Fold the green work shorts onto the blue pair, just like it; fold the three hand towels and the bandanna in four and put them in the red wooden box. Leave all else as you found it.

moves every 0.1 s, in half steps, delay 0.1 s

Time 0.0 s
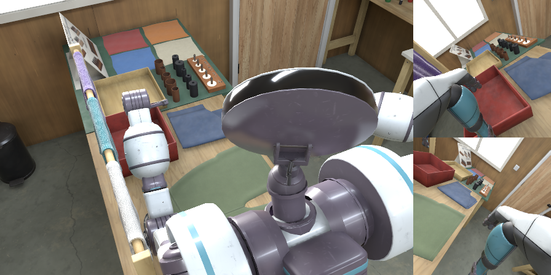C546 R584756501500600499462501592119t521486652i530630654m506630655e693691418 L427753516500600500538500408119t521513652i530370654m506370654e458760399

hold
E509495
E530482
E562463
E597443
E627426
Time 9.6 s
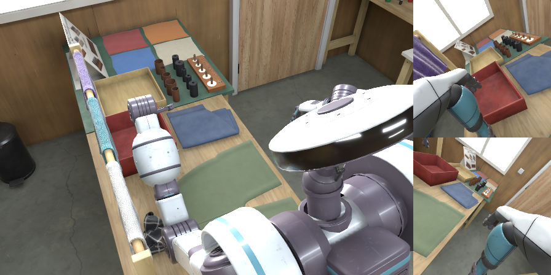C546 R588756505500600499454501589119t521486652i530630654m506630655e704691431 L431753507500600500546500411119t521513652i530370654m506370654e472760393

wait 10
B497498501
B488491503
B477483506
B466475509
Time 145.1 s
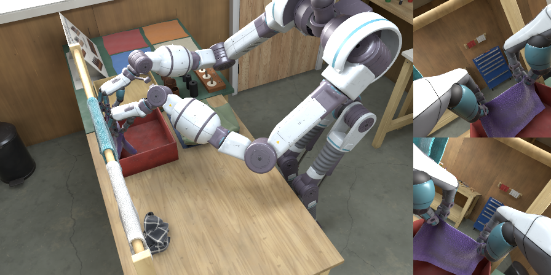C546 R386763552472593475418463456001t518543653i529564655m506564654e511755641 L400762519462593497589537527001t522455654i527433656m506434653e542753473

R502500501
hold
hold
hold
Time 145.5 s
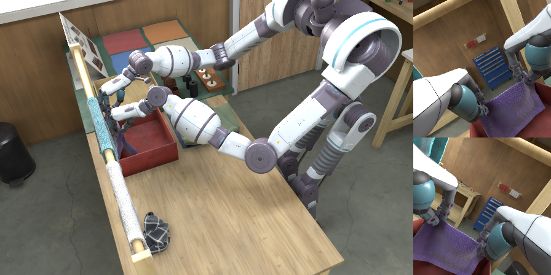C546 R386763552472593475418463456001t518543653i529564655m506564654e511755641 L400762519462592497589537527001t522455654i527433656m506434653e542753473

hold
hold
hold
hold
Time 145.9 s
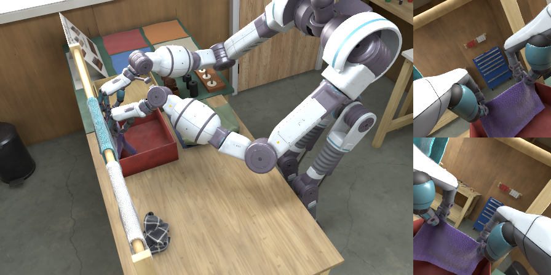C546 R386763552472593475418463456001t518543653i529564655m506564654e511755641 L400762519462592497589537527001t522455654i527433656m506434653e542753473

hold
hold
hold
R504482502 L504484502e495492493
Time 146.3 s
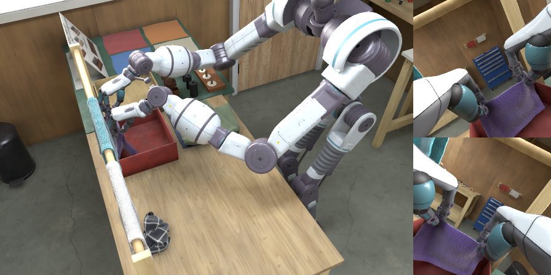C546 R386763552472593475418463456001t518543653i529564655m506564654e511755641 L400762519462592497589537527001t522455654i527433656m506434653e542753473

R508464502500502500500 L508464502
R517440506 L515442506
R527434509 L525434508
R539430516501500503500 L535432516
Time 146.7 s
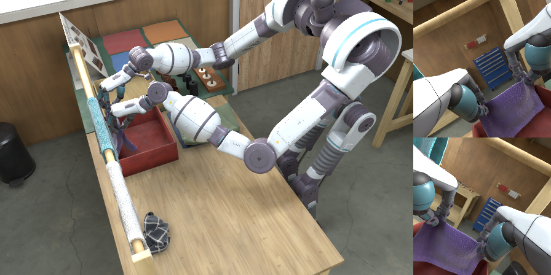C546 R389755553472593475418463457001t518543653i529564655m506564654e510753643 L403754520462592497589537527001t522455654i527433656m506434653e540751471

R549438518 L545438518e497494492
R558452523501500498500 L556452522502500496500e502500492
R563462526501500494500 L563460526501500494500e505504496
R569474527502500492500 L569474527502500492500e510510503
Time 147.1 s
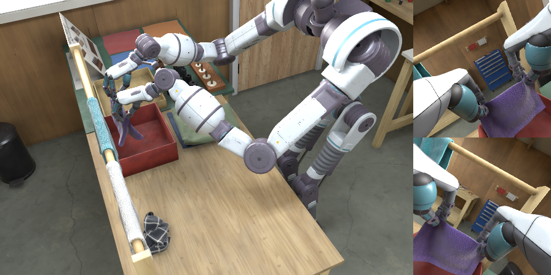C546 R399743557471593476418463457001t518543653i529564655m506564654e513752651 L412742524463593498589536527001t522455654i527433656m506434653e541751470

R573482529502500492500 L571482528502500492500e512514504
R575490529502500492500 L573488529502500492500e516516504
R575496529504500493500 L575494529502500492500e517518506
R575496529504500493500 L575496529502500492500e516518508
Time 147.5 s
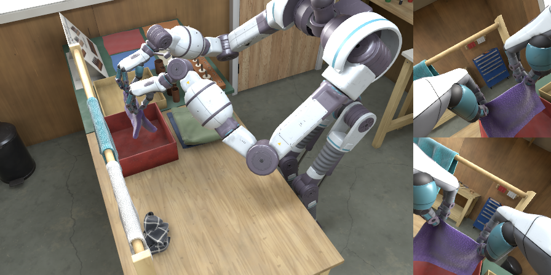C546 R413739563475594477416467457001t518543653i529564655m506564654e520752660 L427739530467594499590532528001t522455654i527433656m506434653e544754471

R575500529504500493500 L575500529502500492500e518520509
R575500529502498492500 L574502531502500492500e517520511
R574500531502498492500 L574498531501500494500e516518513
R574500531502500492500 L575498529501500494500e516518513
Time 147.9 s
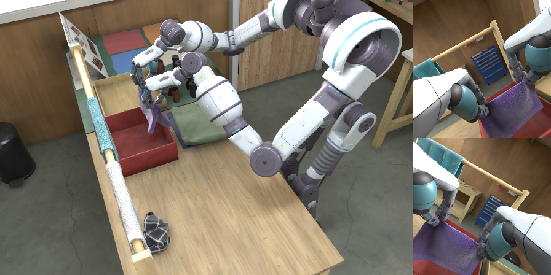C546 R428739569479595479415471456001t518543653i529563655m506564654e528751670 L442738536470595501592528528001t522455654i527433656m506434653e548759473

R575500529504500493500 L575500529501500494500e515518514
R575504529504500493500 L575504529502500492500e517518515
R575512529 L575512529502500492500e519522516
R571522528501500494500 L570520529502500492500e524524515
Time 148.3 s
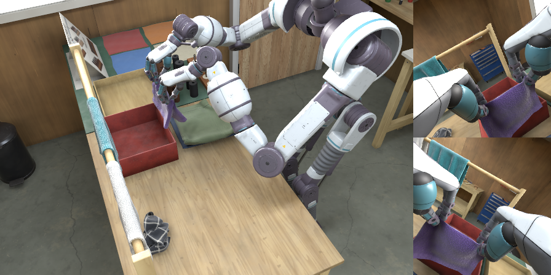C546 R444739576482596480414475456001t518543653i529563655m506564654e538750679 L457739542474596503593525529001t522455654i527433656m506434653e552763475

R567534528502500492500 L567532528501500494500e530528511
R557546525504500493500 L558544523501500494500e538528508
R549558518504500493500 L549558518502500492500e543532504
R532568512505500491500 L530568511503500490500e543528500
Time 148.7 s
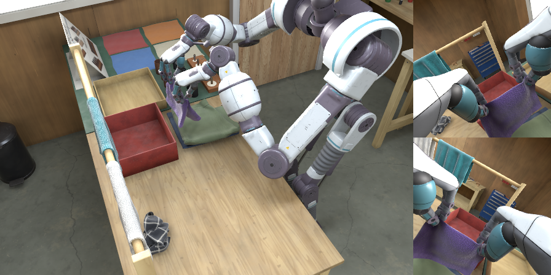C546 R457747581486597482413479455001t518542653i529563655m506564654e551751685 L470746548477597504593521529001t522455654i527433656m506434653e559769477

R511570505504500488500 L511572505503500490500e538524497
R475558492504500488500 L475558492505500489500e518510496
R444540478505500487500 L446540479506500488500e495496497
R425522471506500488500 L424522468505500487500e474482498
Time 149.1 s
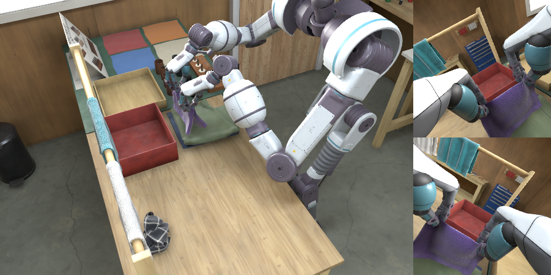C546 R457759581493598484412486455001t518542653i529563655m506564654e550753682 L471759548484598506595514530001t522455654i527434656m506434653e564771477

R422512469505500489500 L420512468505500487500e466478501
R423506470503500490500 L422506469505500489500e458470490
R423504470503500490500 L423502470505500491500e447452464
R423506470503500490500 L423506467505500491500e440436442
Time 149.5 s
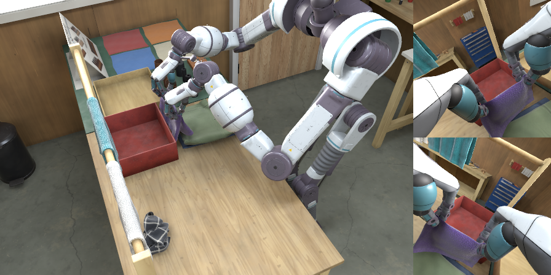C546 R442762575501599487411495455001t518542653i529563655m506564654e533753672 L456762542493599509595504530001t522456654i527434656m506434653e555765474

R424512468505500489500 L421510466505500489500e445440454
R430526471506500488500 L424524468506500488500e463462481
R435538473504500488500 L432534474506500488500e477478502
R456550484504500488500 L453548482505500489500e490494506
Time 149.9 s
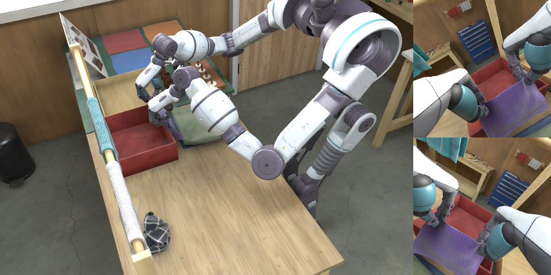C546 R429765569508599491411503454001t518542653i529563655m506564654e522752662 L443764536500599512595496530001t522456654i527434656m506434653e547757469

R477554493505500491500 L476552490505500491500e502504505
R494550499504500493500 L495550497504500493500e509512505
R500534500 L500534500504500497500
R504518502 L502518501
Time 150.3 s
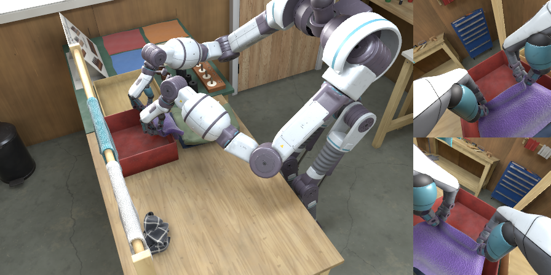C546 R423776567516598494412512454001t518542653i529563655m506564654e518753655 L437775534508598516595488530001t522456654i527434656m506434653e547757470

hold
hold
hold
R500502500
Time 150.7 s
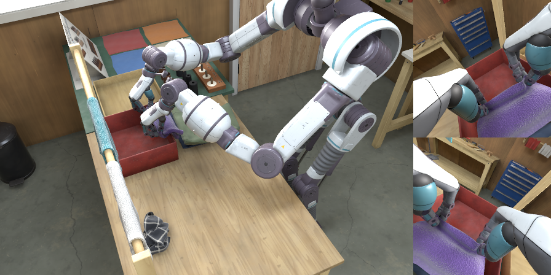C546 R423777567516599494412511454001t518542653i529563655m506564654e519754656 L437777534507598516595488530001t522456654i527434656m506434653e547758470

hold
hold
hold
hold
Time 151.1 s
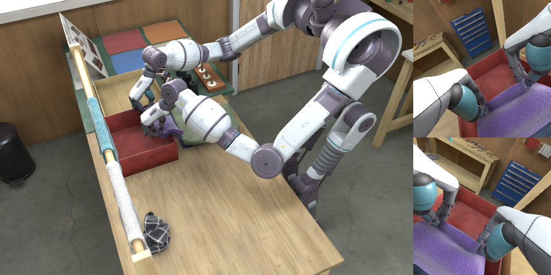C546 R423777567516599494412511454001t518542653i529563655m506564654e519754656 L437777534507598516595488530001t522456654i527434656m506434653e547758470

R500500500501500498500
hold
hold
R496506500501500498500 L496508498501500498500
R490514497502500496500 L490514497502500496500
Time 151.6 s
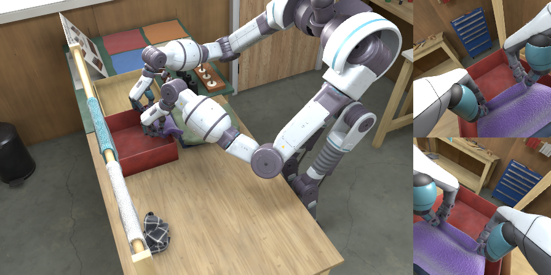C546 R423777567517598494412512454001t518542653i529563655m506564654e518754655 L437777534507598516595488530001t522456654i527434656m506434653e547758470

R483524494503500495500 L483524494501500494500
R478528491504500493500 L479526494502500492500
R476530490504500493500 L478530491504500493500
R476528490502500492500 L476528490504500493500
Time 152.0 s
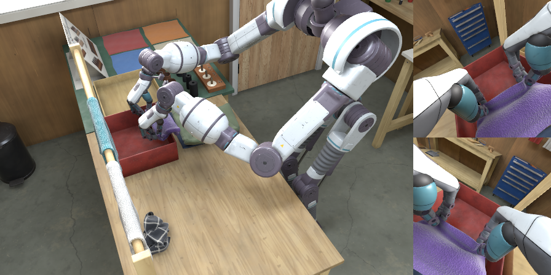C546 R420782566521598496412517455001t518542653i529562655m506563654e515754651 L434781533512598518594483529001t522456654i527434656m506434653e546757472

R476526490504500493500 L476528490504500493500
R475526492504500493500 L475524492504500493500
R474526489504500493500 L476528490504500493500
R474528489502500492500 L474526489504500493500
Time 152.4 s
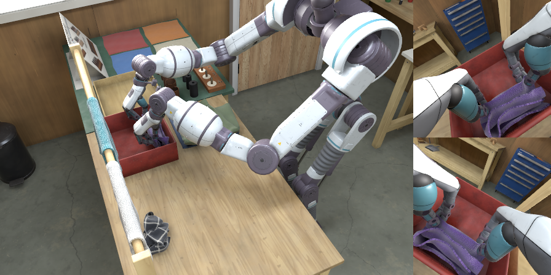C546 R415788564526596498414523455001t518542653i529562655m506563654e511753645 L429787531517596520593477529001t522456654i527434655m506434653e543755474

R472524488504500493500 L472526488504500493500
R472524488504500493500 L472522488502500492500
R471522490504500493500 L471522490502500492500
R471524490504500493500 L471522490504500493500
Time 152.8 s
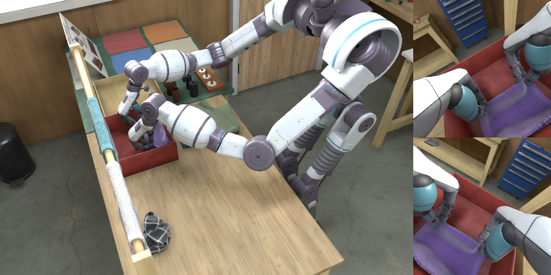C546 R410793562532595500415529456001t518542653i529562655m506563654e506751638 L424792529523595522592471528001t522456654i527434655m506435653e539751477

R471520487503500495500 L471522487503500495500
R471518487502500496500 L471518487502500496500
R472516488502500496500 L471516490501500498500
R476516490 L476514490501500498500e481478506
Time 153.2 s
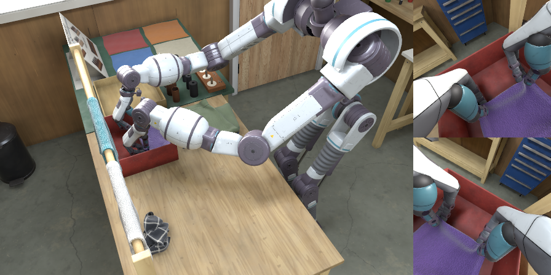C546 R404797559536593502416533456001t518542653i529562655m506563654e501749630 L418796527527593524590467527001t522456654i527434655m506435653e534748480

R480510492 L480510492e483478498
R485508494500500500500 L485508494e485480494
R493504496 L493506496500500500500
hold
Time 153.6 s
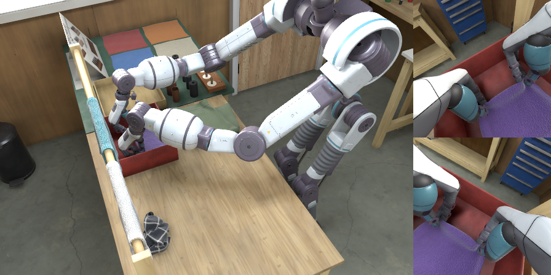C546 R401799558537593502417534456001t518542654i529562655m506563654e499748627 L415798525528593524590466527001t522456654i527434655m506435653e532744480

hold
hold
hold
R498500499t507529490
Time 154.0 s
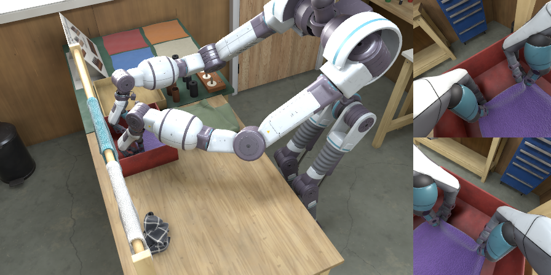C546 R401799558537593502417534456001t518542654i529562655m506563654e499748627 L414798525528593525590466527001t522456654i527434655m506435653e531744480

Rt506520493i500491496m500499498 L498500499t501481493i502511495m500498499
R496498498t504501498i501512501m500513500 Lt500500498i503491500m500487501
Rt504488500i501522500m500523501 L496498498t499514500i502481500m500482502
Rt504485500i500520500m500520501 Lt499518500i501482500m500483502
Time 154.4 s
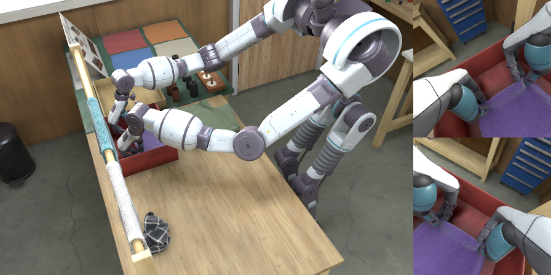C546 R400799558537593502417534456015t520540652i530573655m506576654e498747626 L414798525528593525590466527014t522458653i530425655m506422654e531743480

R498500499t501487501i500516499m500513501 L496498498i500486499
Rt500495500i500507499m500504500 Lt500505500i500495499
R496498500t500499500i500502499
Rt500501500i500499500 L498500499
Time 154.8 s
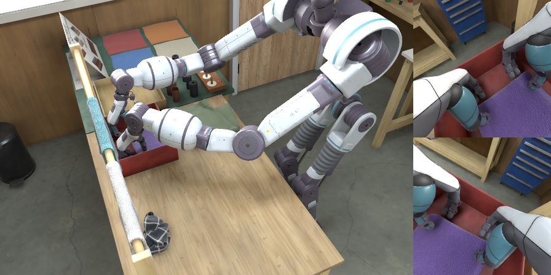C546 R400799557537593502417534456040t522528653i530588654m506588654e498747626 L413798525528593525590466527039t522472653i530413654m506413655e531743480

R498498499
R498500499 L496498498
R496498498
L496498498
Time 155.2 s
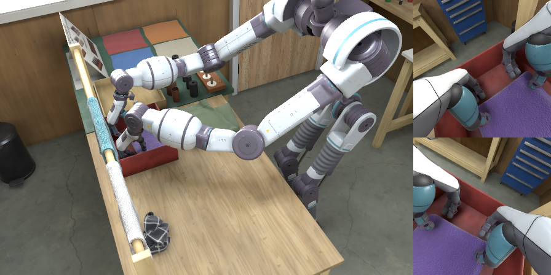C546 R399798557537593502417534456038t522529653i530587654m506588654e498747626 L413798524528593525590466527039t522472653i530413654m506413655e531743480

hold
R498500499
hold
hold
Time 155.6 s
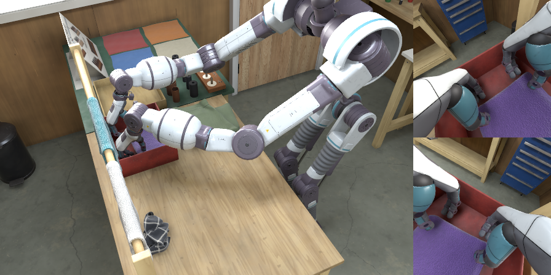C546 R399798557537593502417534456038t522529653i530587654m506588654e497747625 L413798524528593525590466527039t522472653i530413654m506413655e530742480

hold
R496478498498500504500t500498500i500503500m500502500 L494476499498498504500t500501500i500499500m500499500
R492452498495500509500t500494500i500506500m500505500 L490450497495498509500t500504500i500496500m500496500
R493418501493502519500t500491500i500509500m500508500 L491418500493500519500t500508500i500492500m500492500
R501402503491502522500 L500404504491500522500t500508500i500493500m500493500
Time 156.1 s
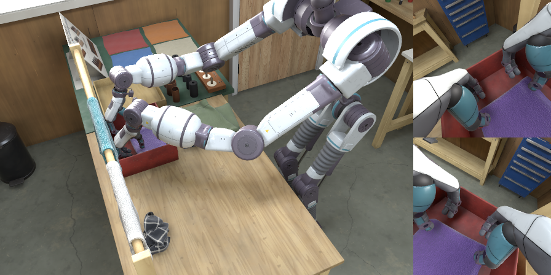C546 R397790557531595500415528456049t522524653i530593654m506593654e498746628 L411789524522595522592473529047t522475653i530408654m506408655e531742478

R512392506489500526500 L510392507489500526500e510500463
R519390507489500526500 L516390508489500526500t500502500m500498500e509498460
R526396507491500527500 L527396500489500526500
R531398500491500527500 L535400493490500524500
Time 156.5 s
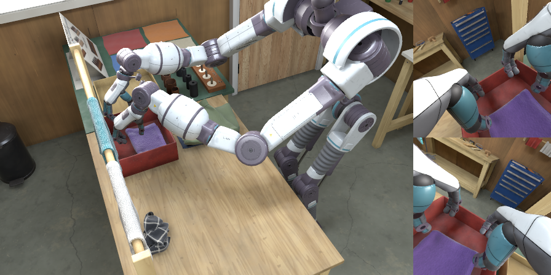C546 R400768558513599493411508455056t522520653i530596654m506596654e502747639 L413767525503599514595492530056t521480653i530404654m506404655e533742470

R538400492491500527500 L543404477488498523500
R542406483492500525500 L550410465488498523500
R544416475493502523500 L553420453486498522500e532500433
R545424469493502523500 L556426443486500522500e535498428
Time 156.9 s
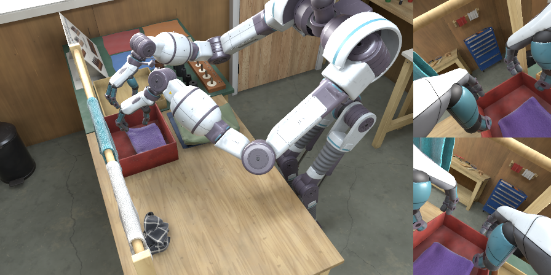C546 R407749555494599487411489455056t522520653i530596654m506596654e507749645 L422748518486599506594512532056t521480653i530404654m506404655e539744459

R547430461494502524500 L555432436487500520500e540496426
R546436458494502524500 L555438432489498521500e545498429
R544436453493500523500 L553438428490498520500
R543440450494500521500 L552442425488498519500
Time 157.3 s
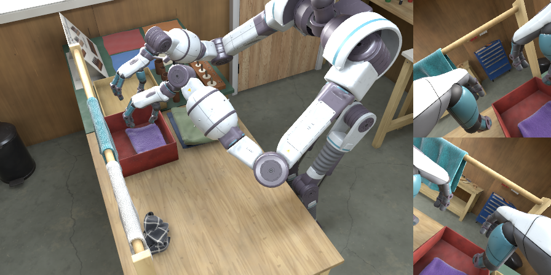C546 R415735546477596482414471457056t522520653i530596654m506596654e509751645 L433735505470595497591529531056t521480653i530404654m506404655e548743445

R544442446494502521500 L548440424490498515500
R541442442494502521500 L546440423492498512500e541482433
R538442439493502519500 L542438423494498508500e538474434
R536442438493502519500 L538438421495498506500e536472438
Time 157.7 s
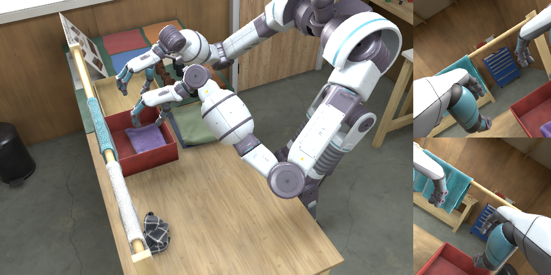C546 R423722535463590477419457460056t522520653i530596654m506596654e509754638 L442722490461592491587540530056t521480653i530404654m506404655e557740431

R534440434493502519500 L533434423496498507500e534470443
R531444431494502521500 L529434421496498507500
R526440428494502521500 L523430420496498507500
R520440425492502520500 L517432419495498506500
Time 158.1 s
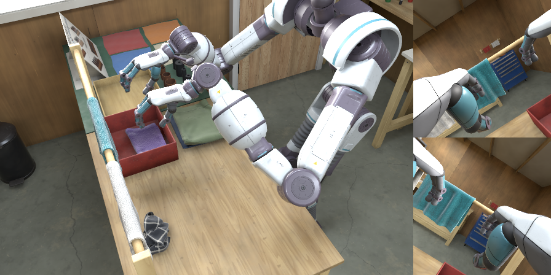C546 R429712523452584474425445463056t522520653i530596654m506596654e507756629 L448710476457590488585545529056t521480653i530404654m506404655e563736423

R514440424491502522500 L506434418495498506500
R506442422491502522500 L497432418495498509500e522458457
R493446422492502525500 L484434418495496509500
R481448423492502525500 L471436420495498509500
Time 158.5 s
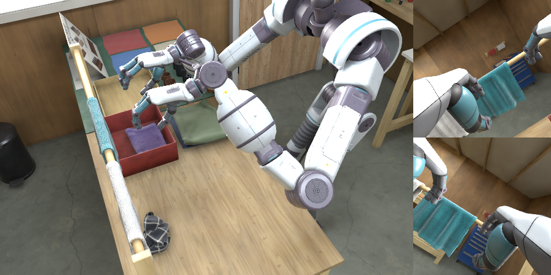C546 R430697505438572470435431469056t522520653i530596654m506596654e503756610 L448694457452586484581551529056t521480653i530404654m506404655e569726412

R465454428494502521500e483484442 L455444425498500504500
R452458432494500517500e479476449 L441448427500500500500
R443464444494498515500e478476460 L433458438502500496500
R441476456495498513500e482482469 L433470452
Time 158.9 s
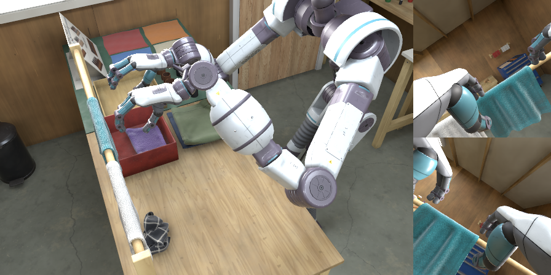C546 R423689492430564467443423472056t522520653i530596654m506596654e500753601 L439684443452586483581551529056t521480653i530404654m506404655e567720410

R449484472496498512500e488486480 L440480467501500498500
R463488481e491488486 L455486479
R480496492498500504500e496494495 L476494490
hold
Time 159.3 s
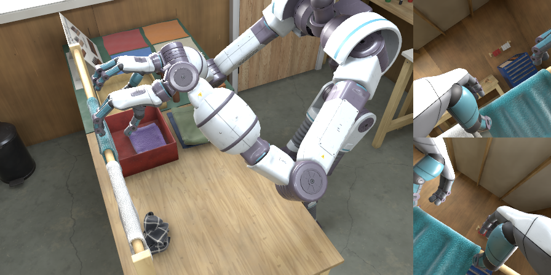C546 R414685486427559466448419473056t522520653i530596654m506596654e497749596 L429681437453587484582549529056t521480653i530404654m506404655e560714412

hold
hold
R500500500
R496502498 L497504501
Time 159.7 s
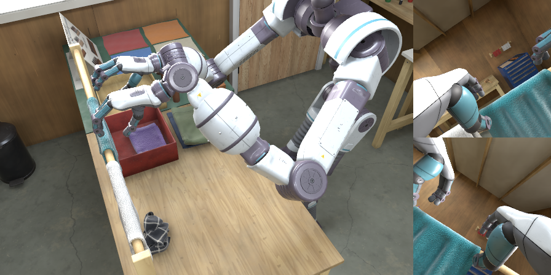C546 R414685486426558466448419474056t522520653i530596654m506596654e497749596 L429681437453587484582550529056t521480653i530404654m506404655e559714412

R491506495 L494510499500502500500
R484512492 L488518496
R477518488 L485526494
R472520485501498503500 L481530493
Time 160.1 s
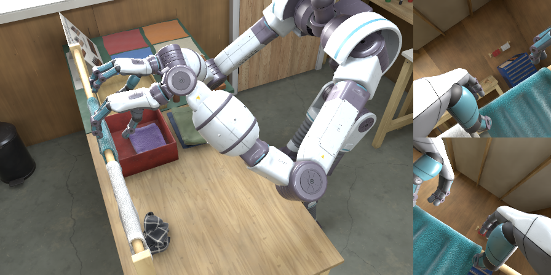C546 R411687485426558466448419474056t522520653i530596654m506596654e497749595 L427684436453587484582550528056t521480653i530404654m506404655e560716412

R471522487 L480532494
R472520488 L482530495
R476518490 L484528496
R480514490 L488522496
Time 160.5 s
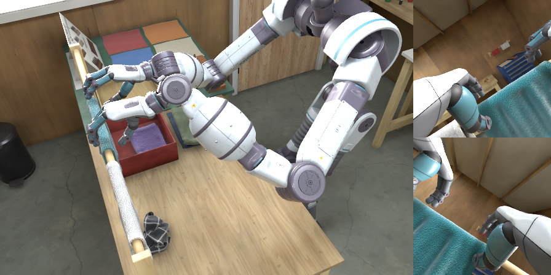C546 R406691483426557466449418473056t522520653i530596654m506596654e497749594 L423689435453587484582550529056t521480653i530404654m506404655e560718413

R484510492 L490518497500502500500
R489506495 L495512497
L496504498
hold
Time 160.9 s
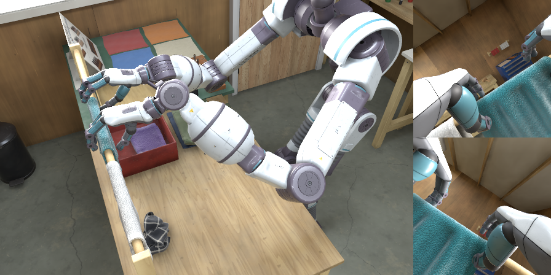C546 R403693481426557465449418473056t522520653i530596654m506596654e497749593 L421692434453587485582550528056t521480653i530404654m506404655e560720414

hold
hold
hold
hold
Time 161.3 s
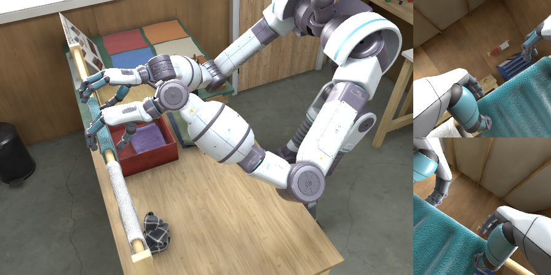C546 R403693481426557465449418473056t522520653i530596654m506596654e497749593 L421692434453587485582550528056t521480653i530404654m506404655e560720414

Rt500505500i500497500m500497500 Lt500496500i500503500m500504500
Rt500506500i500495500m500495500 Lt500494500i500505500m500506500
hold
Rt500504500i500495500m500496500 Lt500495500i500505500m500506500
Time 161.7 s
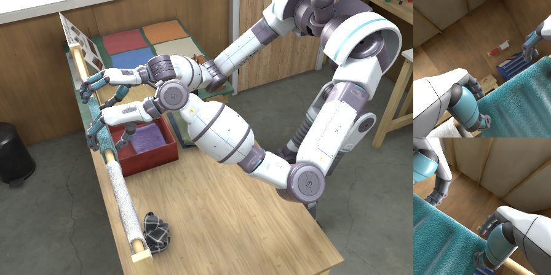C546 R403693481426557465449418473047t522525653i530592654m506592654e497749593 L421692434453587485582550528046t522475653i530409654m506409655e560720414

Rt500503500i500496500m500496500 Lt500496500i500505500m500506500
Rt500503500i500496500m500496500 Lt500496500i500505500m500506500
Rt500504500i500496500m500496500 Lt500496500i500505500m500506500
Ri500496500m500496500 Lt500496500i500505500m500506500
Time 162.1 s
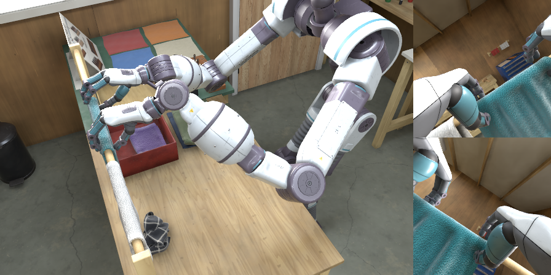C546 R403693481426557465449418473039t522528653i530588654m506587654e497749593 L421692434453587485582550528036t522471653i530414654m506415655e560720414

Rt499504500i500496500m500496500 Lt500495500i500505500m500506500
Rt499504500i500496500m500496500 Lt500495500i500505500m500506499
Rt500504500i500496500m500496500 Lt500495500i500506500m500507499
Rt500505500i500496500m500496500 Lt500495500i500507500m500502499
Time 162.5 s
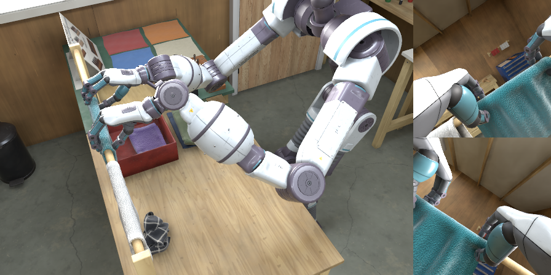C546 R403693481426557465449418473030t521532653i530582654m506582654e497749593 L421692434453587485582550528027t522466654i530417655m506419656e560719414

Rt500505500i500496500m500496500 Lt499495500i500503499
Rt500506500i500495500m500495500 Lt500494500
R500500500t500502500i500494500m500495500 Lt500493499
Ri500493499m500494499 Lt500496499i500505499m500503499
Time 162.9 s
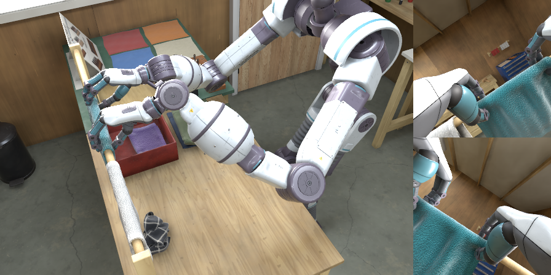C546 R403693481426557465449418473026t521533654i530579655m506579655e497749593 L421692434453587485582550528025t522463654i530417655m506418656e560719414

Rt500502499i500497499m500493499 Lt500493498i500508499m500505499
Rt500507499i500495499m500498499 Lt501490497i500510498m500506498
Rt501511498i500493498m500497498 Lt501488497i500511498m500506498
Rt501514497i500491498m500496498 Li499510497
